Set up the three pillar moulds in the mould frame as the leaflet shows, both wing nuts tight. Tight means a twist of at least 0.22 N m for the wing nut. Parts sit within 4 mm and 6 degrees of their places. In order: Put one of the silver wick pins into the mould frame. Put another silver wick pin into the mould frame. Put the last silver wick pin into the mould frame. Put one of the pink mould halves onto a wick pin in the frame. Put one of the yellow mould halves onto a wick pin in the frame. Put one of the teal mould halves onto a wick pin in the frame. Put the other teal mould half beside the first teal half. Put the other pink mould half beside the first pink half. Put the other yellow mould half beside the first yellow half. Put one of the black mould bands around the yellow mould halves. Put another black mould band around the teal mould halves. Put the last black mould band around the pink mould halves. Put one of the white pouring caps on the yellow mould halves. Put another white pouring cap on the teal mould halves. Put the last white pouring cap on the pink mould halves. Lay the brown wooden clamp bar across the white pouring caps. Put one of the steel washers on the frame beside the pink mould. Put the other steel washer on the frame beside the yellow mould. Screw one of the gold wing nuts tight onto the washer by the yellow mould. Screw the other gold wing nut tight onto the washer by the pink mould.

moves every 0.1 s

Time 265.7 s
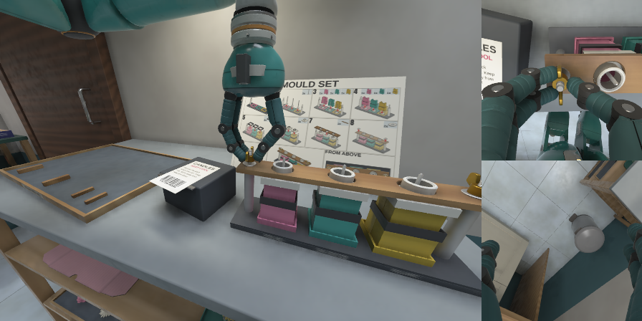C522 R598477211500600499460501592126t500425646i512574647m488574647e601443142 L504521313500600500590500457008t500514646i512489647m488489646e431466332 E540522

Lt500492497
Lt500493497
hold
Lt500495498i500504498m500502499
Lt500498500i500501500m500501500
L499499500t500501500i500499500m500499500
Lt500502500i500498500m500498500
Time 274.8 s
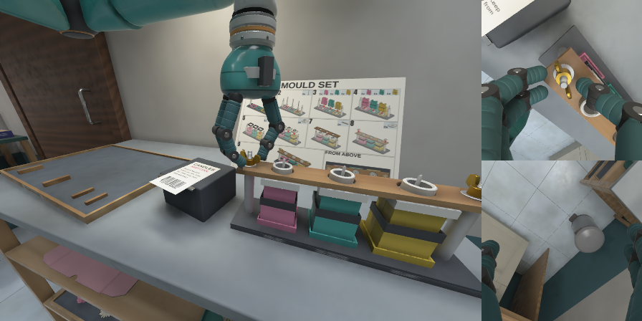C522 R598477211500600499460501592126t500425646i512574647m488574647e601443142 L503522312500600500591500541028t500523646i512478646m488479646e431466331 E540522

L500500500500503500500t500495500i500504500m500505500
L500500500500517500500t500496500i500504500
L499500500500532500500t500499500i500499500m500501500
L498500500500538500500t500493498i500505499m500505499
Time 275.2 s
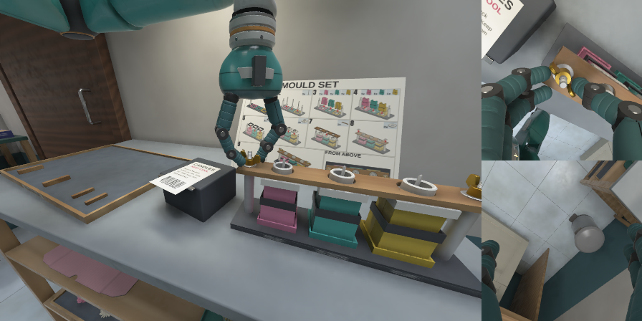C522 R598477211500600499460501592126t500425646i512574647m488574647e601443142 L503522312500600500600500509021t500519646i512481646m488483646e431466331 E540522

L497500500500540500500t500499500i500502500m500501500e497497500
L497500500500540500500t500493498i500504499m500504499
L497500501500540499500t500488496i500507498m500507498
L497500501500540499500t500487495i500507497m500508497
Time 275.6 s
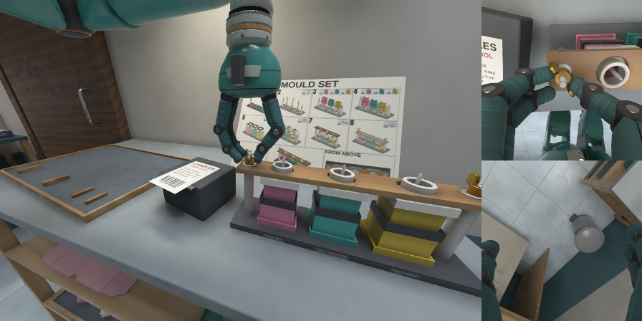C522 R598477211500600499460501592126t500425646i512574647m488574647e601443142 L502522312501600500587499451011t500515645i512486645m488488645e430466331 E540522

L497500501500540500500t500490496i500506498m500506498
L497499502501540500500t500494498i500502500m500501500
L498499503501540500500t500497499i500500501m500498501
L498500503500540500500t500498500i500499501m500496502
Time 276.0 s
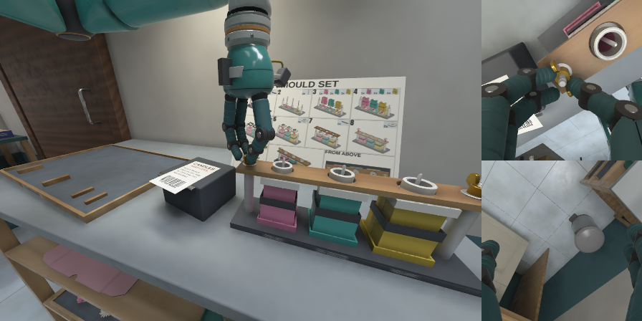C522 R598477211500600499460501592126t500425646i512574647m488574647e601443142 L502522313500600500543500410009t500515645i512486645m488491644e429467331 E540522

L498500503500540500500t500498500i500498501
L498500504500540500500t500499499m500497501e498498499
L498500503500538500500t500499499m500497501e498497499
L498500503501529500500
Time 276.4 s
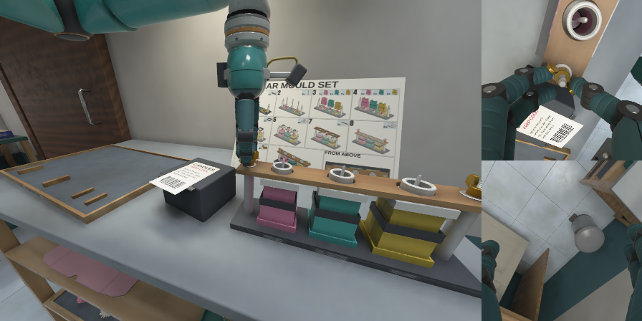C522 R598477211500600499460501592126t500425646i512574647m488574647e601443142 L502522313500600500487500401015t500517646i512483646m488487646e429467331 E540522

L498501502501519500500i500501500
L498501502500514500500t500498500
L500500500500497500500
Li500501499
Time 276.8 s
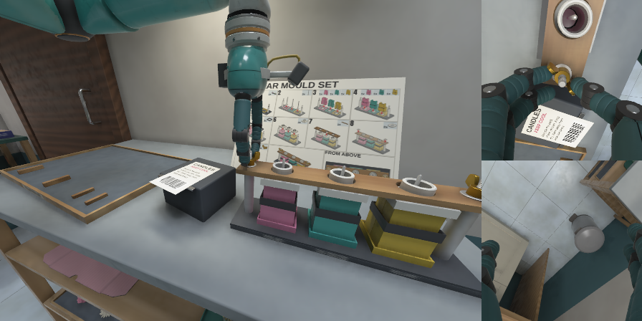C522 R598477211500600499460501592126t500425646i512574647m488574647e601443142 L502522313501600500479500402016t500518646i512483647m488486646e429467331 E540522

hold
hold
Lt500498499
L499500501500502500500i500501500
L500500501500512500500m500499500
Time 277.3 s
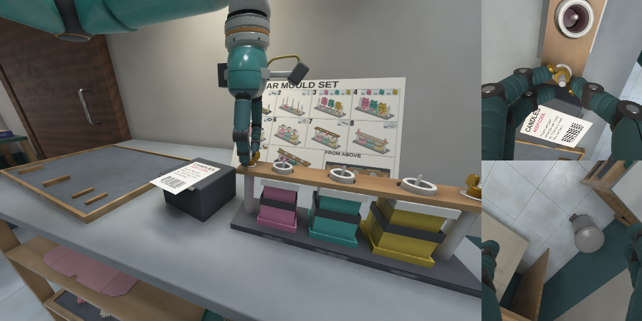C522 R598477211500600499460501592126t500425646i512574647m488574647e601443142 L502522314501600500476500403017t500518646i512483646m488486646e429467331 E540522

L500500502500523500500
L500500502500528500500i500501500
L500500502500527500500
L500500502501517500500
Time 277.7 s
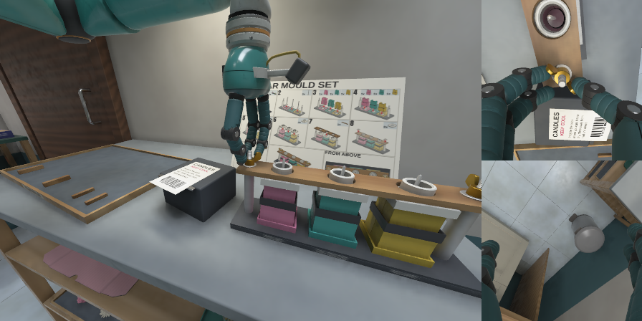C522 R598477211500600499460501592126t500425646i512574647m488574647e601443142 L502522314501600500443500418019t500519646i512481647m488485646e429468331 E540522

L500500501501507500500
L499501501500502500500t500497499
hold
L499500501i500502499
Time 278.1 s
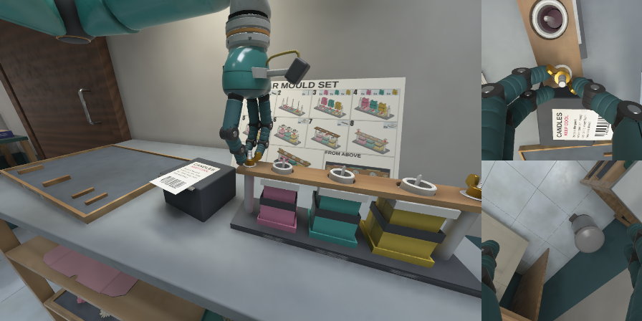C522 R598477211500600499460501592126t500425646i512574647m488574647e601443142 L502522314501600500441501419019t500519646i512481647m488485646e429468331 E540522

L499500501500498500500t500499500i500501500
L499500501500494500500t500501500i500499500m500499500
L499499501500492500500t500502500i500498500m500497500
L499500501500493500500t500504500i500496500m500496500
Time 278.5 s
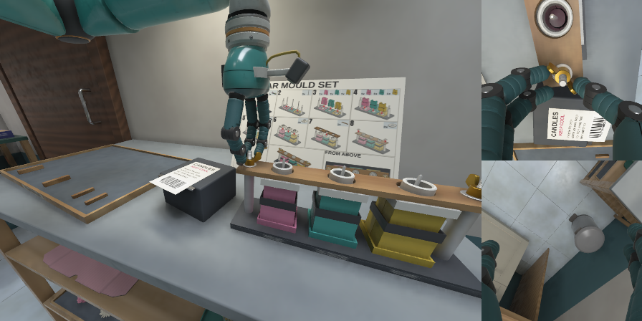C522 R598477211500600499460501592126t500425646i512574647m488574647e601443142 L502522314501600500448501414023t500521646i512479647m488484646e429468331 E540522

L500500501500496500500t500504500i500495500m500495500
Lt500512499i500489500m500487500
L500499499t500521498i500482499m500480500
L500497499500501500500t500520499i500482499m500478500
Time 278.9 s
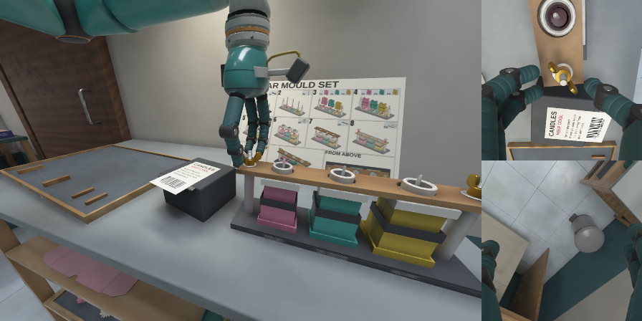C522 R598477211500600499460501592126t500425646i512574647m488574647e601443142 L502522314501600500450500413052t500536645i512466647m488469647e429468331 E540522

L500489500500507500500t500512500
L498480502500512500500i500494500
L491471505500508500500
L482464509
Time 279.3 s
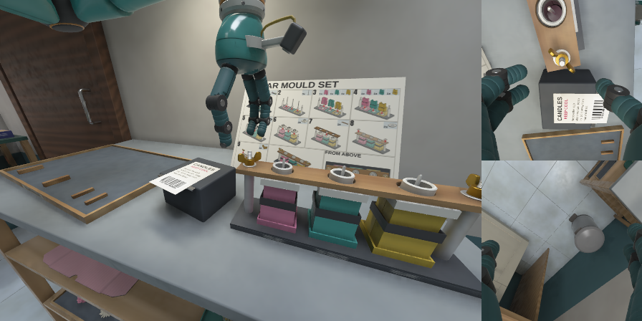C522 R598477211500600499460501592126t500425646i512574647m488574647e601443142 L499511316501600500440501420070t500544646i512457647m488458646e427464330 E540522

L473463514e472476490
L466466517e465477486
L463470518e464480483
L464474517
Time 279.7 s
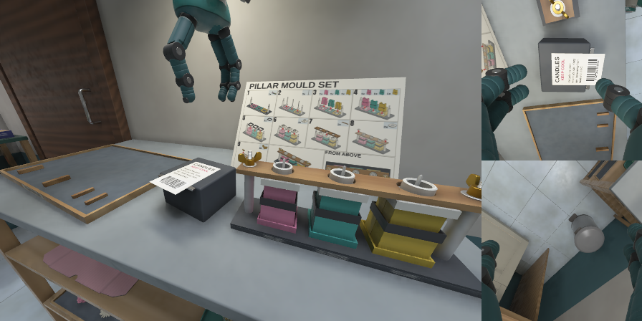C522 R598477211500600499460501592126t500425646i512574647m488574647e601443142 L485497323501600500441501420070t500544646i512457647m488457646e413454325 E540522

L472481513
L481487509
L491493505
hold
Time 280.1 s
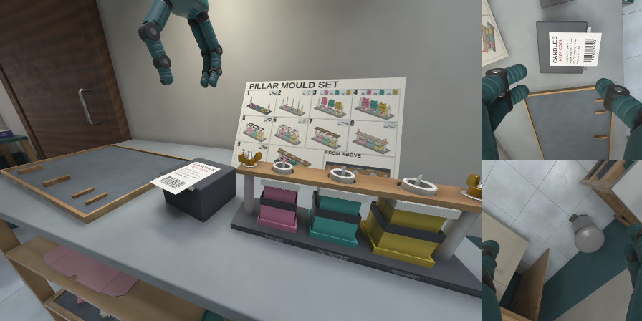C522 R598477211500600499460501592126t500425646i512574647m488574647e601443142 L478492326501600500440500420070t500544646i512457647m488457646e405450320 E540522

hold
hold
hold
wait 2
L500500500501501500500
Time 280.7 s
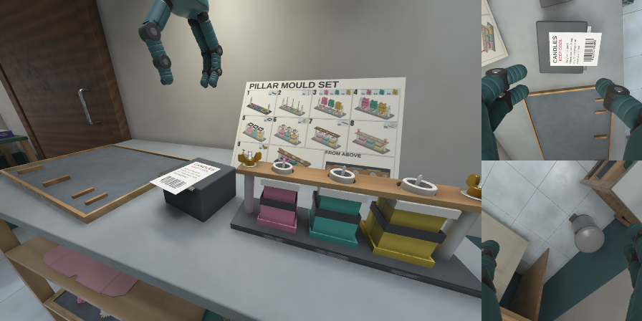C522 R598477211500600499460501592126t500425646i512574647m488574647e601443142 L478492326501600500440500420070t500544646i512457647m488457646e405450320 E540522

hold
L500500500500500500500
hold
hold
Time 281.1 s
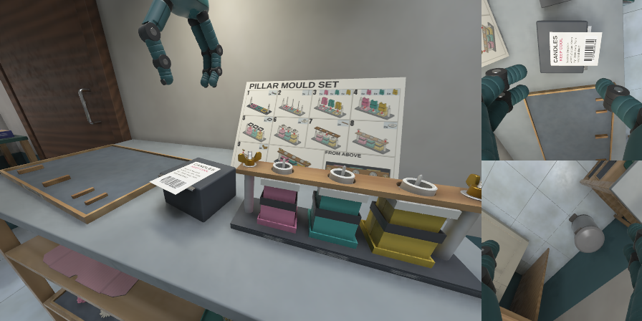C522 R598477211500600499460501592126t500425646i512574647m488574647e601443142 L478492326501600500440501420070t500544646i512457647m488457646e405450320 E540522

hold
hold
hold
hold
